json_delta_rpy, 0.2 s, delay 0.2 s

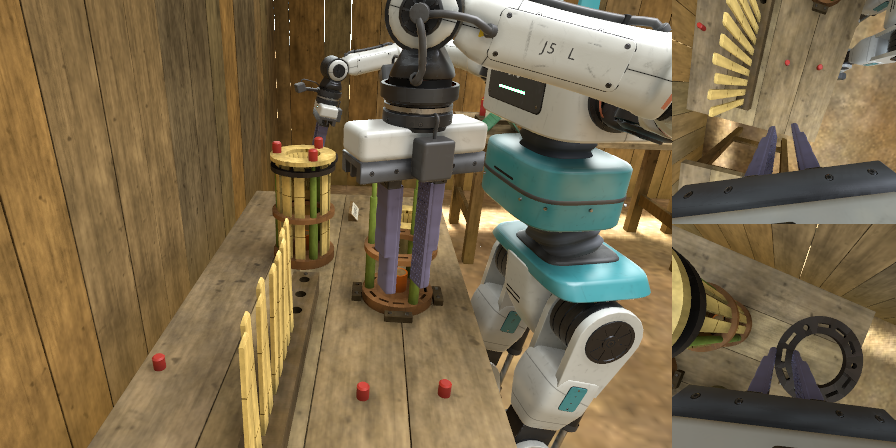R 462 -488 204, 20 0 -98, 3 -100 1, 29. L 455 416 347, 0 0 -100, -98 -20 0, 28. Base. Camera 592 847 608, -13 -90 -41, -99 14 2

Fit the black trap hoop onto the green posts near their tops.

{"right": {"position": {"x": -15.3, "y": 22.9, "z": 39.3}, "rotation": {"roll": -0.2, "pitch": 0.2, "yaw": -3.5}, "grip": 0.14}}
